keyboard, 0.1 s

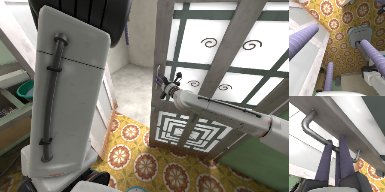R 82 346 569, -46 4 89, 89 0 46, 21. L -137 128 569, 0 100 0, 87 0 -49, 116. Camera 1407, 0 66 75, 100 0 0

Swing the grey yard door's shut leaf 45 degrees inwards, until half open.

R> a4 s23 q2 x21
